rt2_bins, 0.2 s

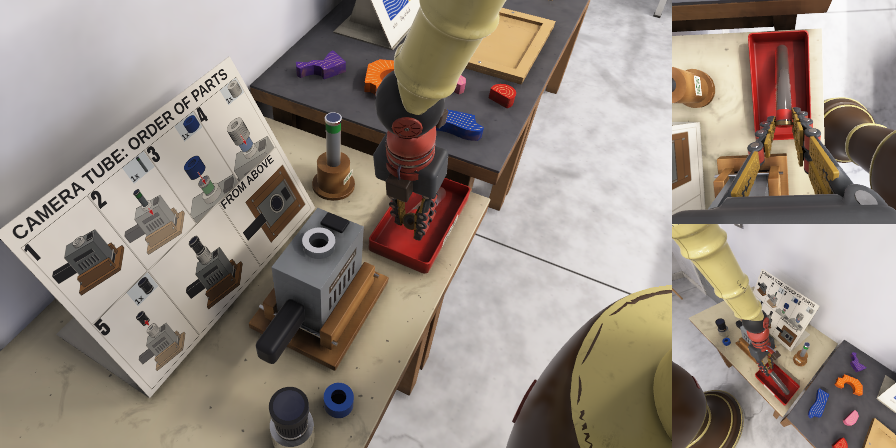R 476 -153 77, 2 -23 -97, -99 -13 1, 26. Camera 213 402 756, 39 -53 -75, -80 -60 0

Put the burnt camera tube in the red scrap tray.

0 128 131 110 150 132 128 220
